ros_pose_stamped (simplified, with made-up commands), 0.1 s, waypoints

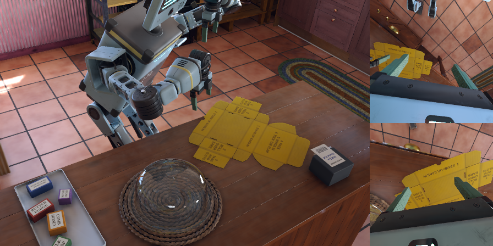R 426 -105 149, 8 10 -99, 9 99 11, 110. L 328 161 323, 0 0 -100, 0 100 0, 110. Base. Camera 936 -1363 1104, -33 71 -63, 89 45 5
right_pose: {position: {x: 0.4263, y: -0.1054, z: 0.1485}, orientation: {x: 0.047, y: 0.997, z: 0.054, w: 0.037}}
right_gripper: {position: 0.1100}
left_pose: {position: {x: 0.3278, y: 0.1611, z: 0.3227}, orientation: {x: 0.000, y: 1.000, z: -0.002, w: 0.001}}
left_gripper: {position: 0.1100}
base: {forward: 0.0000, left: 0.0000, turn_left: 0.000}

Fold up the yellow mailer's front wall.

right_pose: {position: {x: 0.3972, y: -0.1261, z: 0.1430}, orientation: {x: 0.096, y: 0.995, z: -0.008, w: -0.022}}
left_pose: {position: {x: 0.3279, y: 0.1611, z: 0.3223}, orientation: {x: 0.000, y: 1.000, z: -0.001, w: 0.000}}
base: {forward: -0.0002, left: -0.0003, turn_left: 0.000}
